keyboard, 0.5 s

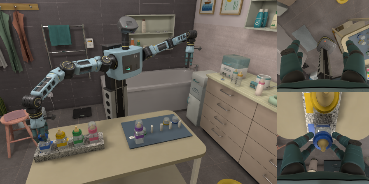R -535 629 768, 0 100 0, 31 0 -95, 44, tips 19 -30 131, 19 31 131, -19 29 131, -19 -30 131. L 419 387 1432, 0 100 0, -21 0 -98, 112, tips 19 66 131, 19 -66 131, -19 -66 131, -19 66 131. Base. Camera 757, 0 42 91, 100 0 0

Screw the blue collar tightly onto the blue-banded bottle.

R> q59 z5 index 0 -1 0
